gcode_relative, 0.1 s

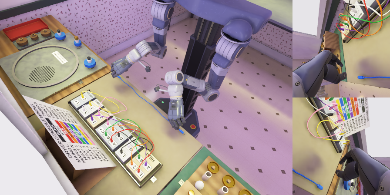R 404 -229 110, 6 -52 -85, 100 6 3, 10, tips 15 29 124, 15 65 126, 6 44 74, -10 40 66, -21 39 59. L 387 237 104, -18 49 -85, -92 -39 -2, 11, tips 15 -29 124, 15 -65 126, 6 -43 74, -10 -40 66, -21 -39 60. Base. Camera 883 437 920, -47 -41 -78, -71 70 7

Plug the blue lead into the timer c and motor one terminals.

T1 G91 G1 X-10.5 Y-8.2 Z-4.9 A-3.1 B-0.1 C-0.9 S10.6
T2 G91 G1 X-6.8 Y0.0 Z-7.2 A2.9 B0.7 C-3.0 S10.4
